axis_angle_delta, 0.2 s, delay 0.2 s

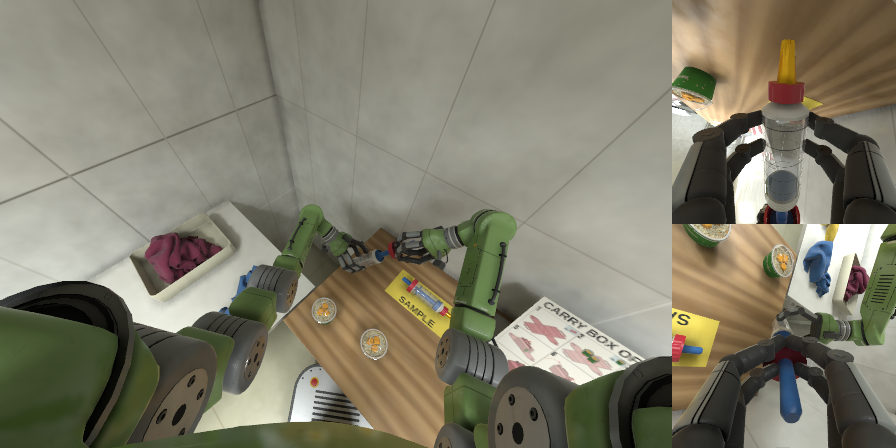R 484 -152 266, 5 68 -73, 18 71 68, 0, tips 19 -5 146, 18 9 146, -18 18 146, -18 -12 146. L 509 -38 126, -27 -74 -62, 96 -23 -14, 40, tips 18 29 146, 18 -27 146, -18 -28 146, -18 28 146. Base. Camera 108 8 882, 60 7 -80, 12 -99 0

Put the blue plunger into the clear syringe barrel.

right position: 0.5 -1.0 0.5; rotation: -0.13 -0.65 0.75 12.8; gripper: 6.1; thumb: 0.0 -3.4 0.0; index: 0.0 3.0 0.1; middle: 0.0 2.1 0.1; ring: 0.0 -2.6 0.1
left position: 0.1 -0.1 0.2; rotation: 0.23 -0.95 0.22 0.1; gripper: 2.5; thumb: 0.0 -2.1 -0.7; index: -0.1 2.9 -1.1; middle: 0.1 2.7 -0.9; ring: 0.1 -3.0 -1.1
base: 0.0 0.0 0.0
